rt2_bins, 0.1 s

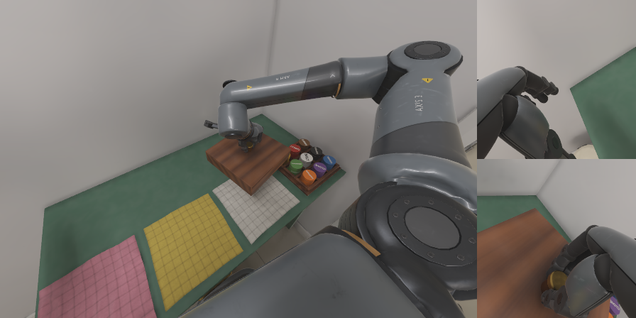R 492 -256 962, 3 -8 -100, 54 -83 8, 15, tips 17 28 123, 25 60 125, 6 59 124, -14 43 56. L 420 438 1059, 0 -1 -100, -96 -26 0, 96, tips 17 13 122, 29 -106 123, 6 -107 125, -18 -107 121. Base. Head -26 49. Camera 121 -34 1380, 59 -29 -75, -44 -90 0

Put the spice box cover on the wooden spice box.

0 124 118 128 129 128 125 255 127 128 128 128 128 128 128 128 128 128 128 128 128 128 128 128 128 128 0 128 128 128 128 128 128 128 128 128 128 128 128 128 128 128 128 128
